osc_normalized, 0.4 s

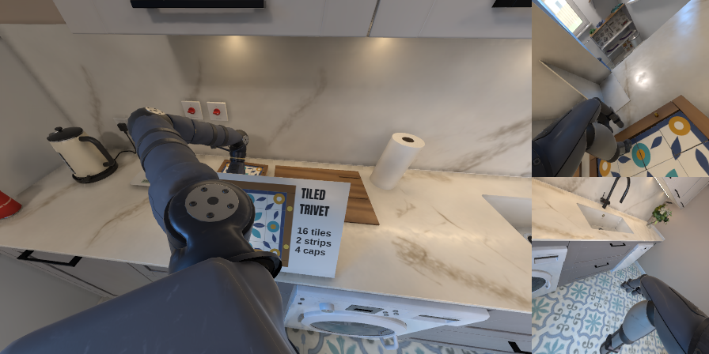R 425 -438 278, 0 0 -100, 100 0 0, 96, tips 15 -12 123, 21 106 124, 4 106 125, -13 107 122, -28 104 102. L 164 587 42, 0 0 -100, 56 83 0, 12, tips 16 -27 125, 15 -67 126, 7 -43 70, -10 -41 61, -22 -40 56. Base. Head 66 43. Camera 84 76 598, 30 67 -68, 91 -41 0

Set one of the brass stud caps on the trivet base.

[0.000, 0.000, 0.000, 0.000, 0.000, 0.000, -1.00, 0.000, 0.000, 0.000, 0.000, 0.000, 0.000, 0.000, 0.000, 0.000, 0.000, 0.000, 0.000, 0.000, 0.000, 0.000, 0.226, -0.130, 0.124, 0.000, -0.001, 0.133, 0.74, 0.000, 0.000, 0.000, 0.000, 0.000, 0.000, 0.001, -0.003, 0.021, 0.000, 0.004, 0.010, 0.008, 0.009, 0.023, 0.000, 0.000, 0.000, 0.000, 0.000]
